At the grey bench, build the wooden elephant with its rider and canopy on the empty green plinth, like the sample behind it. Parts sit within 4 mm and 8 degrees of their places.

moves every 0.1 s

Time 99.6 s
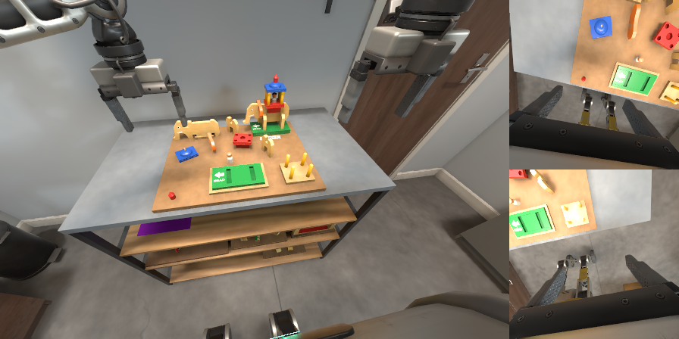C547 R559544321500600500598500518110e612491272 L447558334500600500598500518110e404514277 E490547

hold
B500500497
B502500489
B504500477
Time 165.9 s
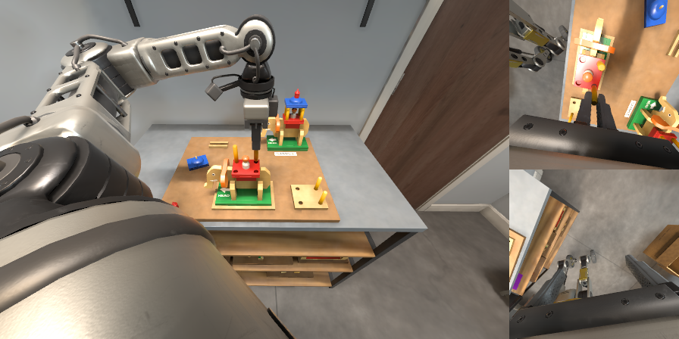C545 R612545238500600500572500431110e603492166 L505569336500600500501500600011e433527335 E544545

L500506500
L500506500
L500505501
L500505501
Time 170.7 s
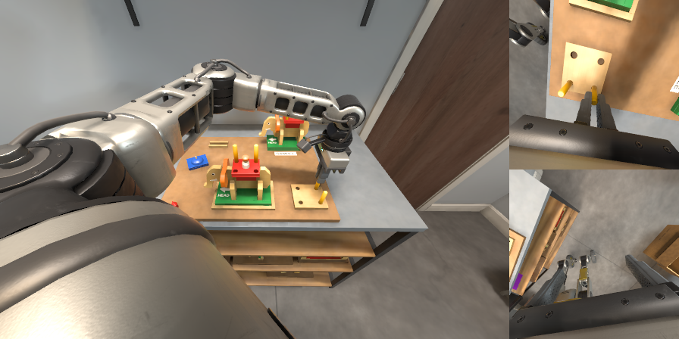C545 R612545238500600500572500431110e603492166 L554601336500600500501500600011e483535340 E544545

L484460498
L472458496
L465457495e466477503
L461459494e464479501
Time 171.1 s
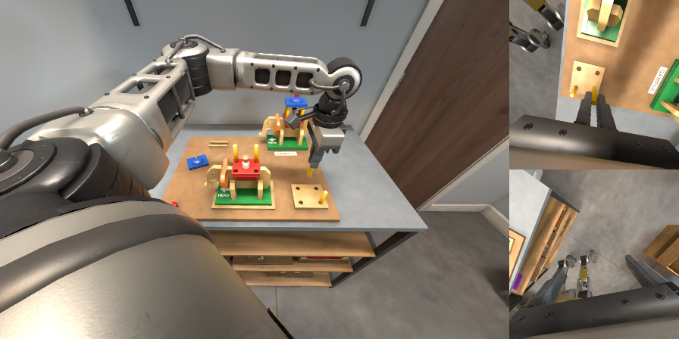C545 R612545238500600500572500431110e603492166 L542581334501600500501500600011e472526342 E544545

L459461494
L458463494
L457465494
L456466493
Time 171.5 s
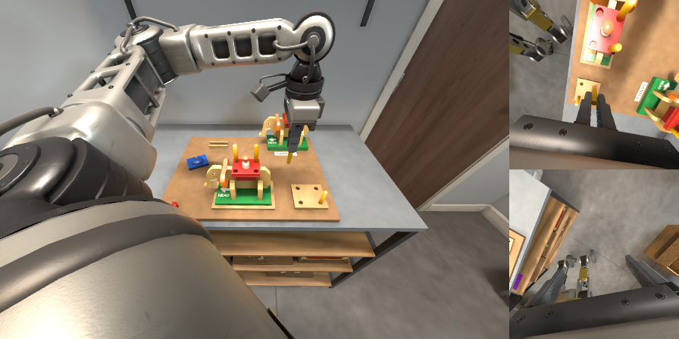C545 R612545238500600500572500431110e603492166 L524566331501600500501500600011e455521341 E544545

L454469493
L452472493
L449479493
L448489492
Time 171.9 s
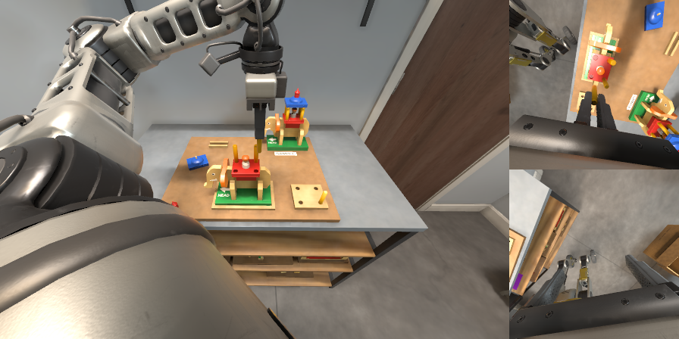C545 R612545238500600500572500431110e603492166 L506556329501600500501500600011e437521336 E544545

L455508493
L465525495
L480532497
L492527499
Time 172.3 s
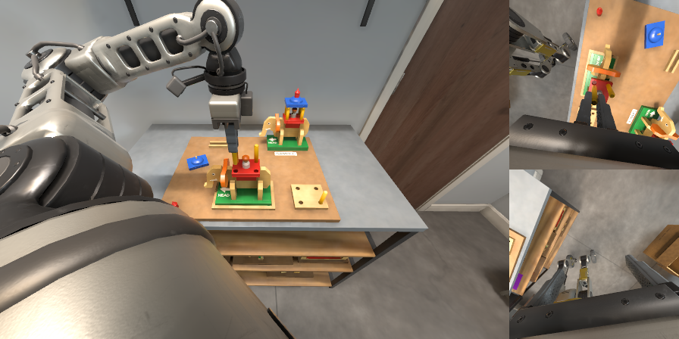C545 R612545238500600500572500431110e603492166 L491565326500600500501500600011e422528328 E544545

L498515500
L500505500
hold
hold
L500501500
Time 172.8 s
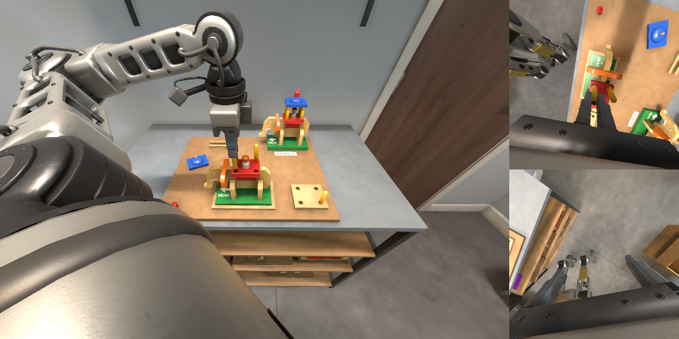C545 R612545238500600500572500431110e603492166 L491567326500600500501500600011e421529327 E544545

L500503500
L500505500
L500506500
L500506500
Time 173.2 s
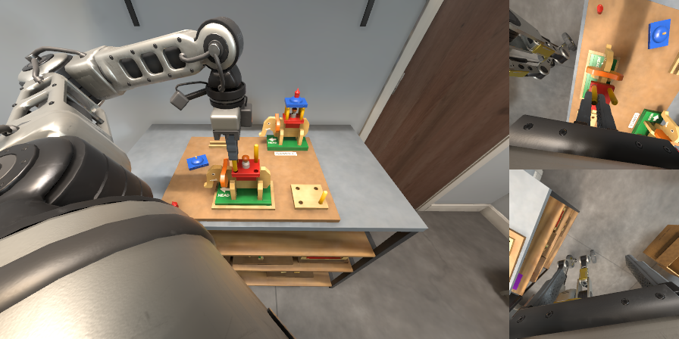C545 R612545238500600500572500431110e603492166 L491569326500600500501500600011e421529327 E544545

L500506500
L500506500
L500506500
L500504500
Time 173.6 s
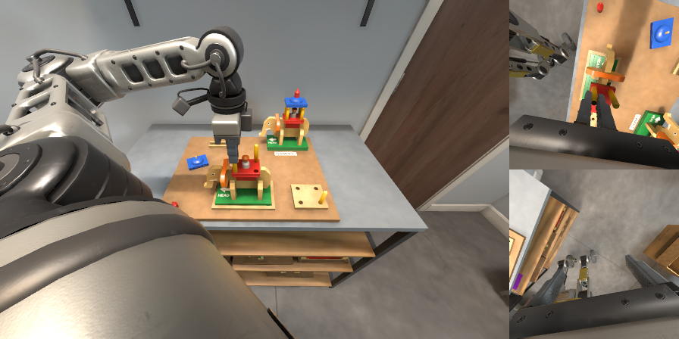C545 R612545238500600500572500431110e603492166 L491572326500600500501500600011e420530327 E544545

L500502500
L500501500
hold
hold
L500500500500500500517
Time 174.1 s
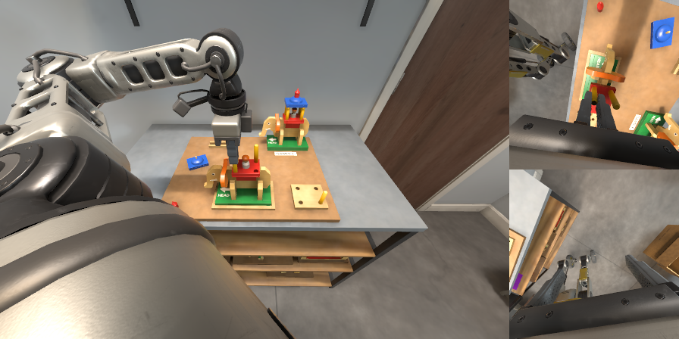C545 R612545238500600500572500431110e603492166 L491572326500600500501500600011e420530327 E544545

hold
hold
hold
L500498500
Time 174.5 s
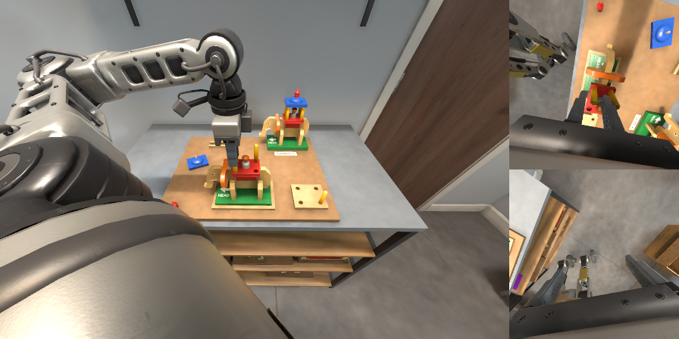C545 R612545238500600500572500431110e603492166 L491572326500600500501500600028e420530327 E544545

L500487500
L503475500
L520476499e522487515
L538485497e538482523
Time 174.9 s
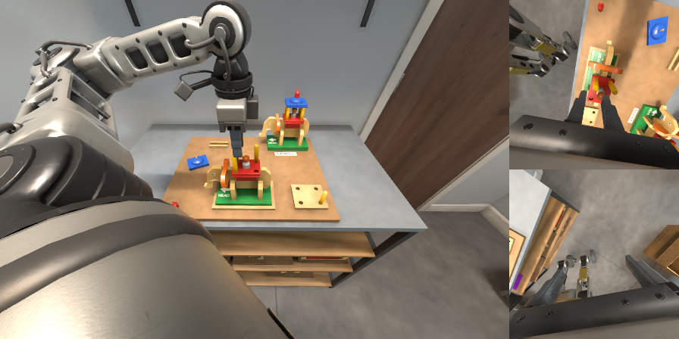C545 R612545238500600500572500431110e603492166 L497564326500600500501500600028e425528330 E544545

L549499497500500500500e548483524
L552510496e550489521
L551518496e550494517
L550522497
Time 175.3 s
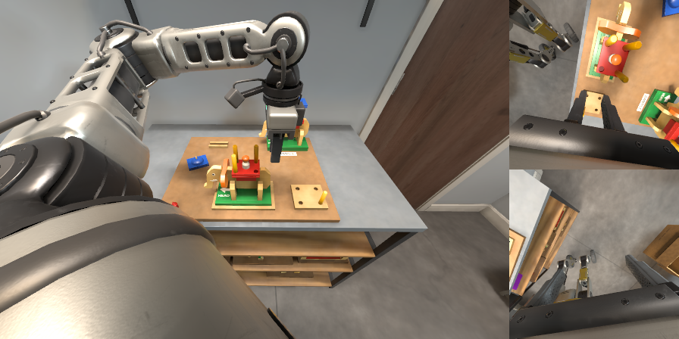C545 R612545238500600500572500431110e603492166 L518569325500600500501500600028e445522339 E544545

L549524497
L548526497
L548528497
L547530497
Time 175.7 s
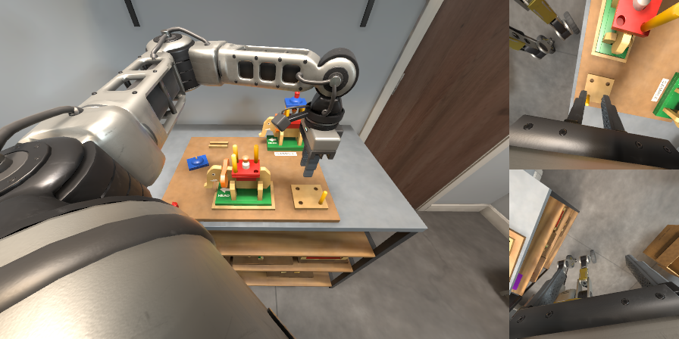C545 R612545238500600500572500431110e603492166 L538580323500600500501500600028e466524342 E544545

L543530497
L538530498
L528526499
L518521499
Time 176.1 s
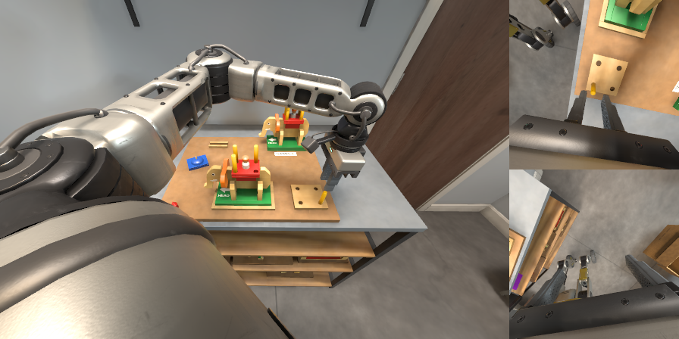C545 R612545238500600500572500431110e603492166 L552590322500600500501500600028e482529341 E544545

L508512500
L502505500
hold
hold
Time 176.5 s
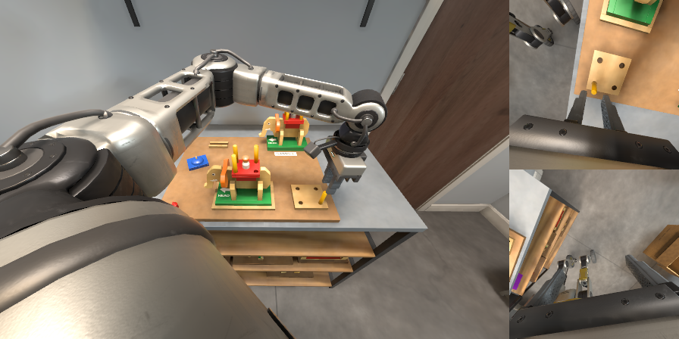C545 R612545238500600500572500431110e603492166 L554593322500600500501500600028e484531340 E544545

L500512500
L501524500e504508499
L501526500
L500518500
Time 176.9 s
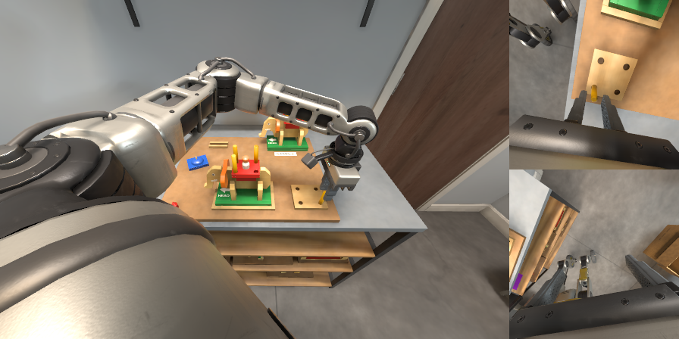C545 R612545238500600500572500431110e603492166 L554601322500600500501500600028e485534340 E544545

L499510500
hold
hold
L500500500500500500472
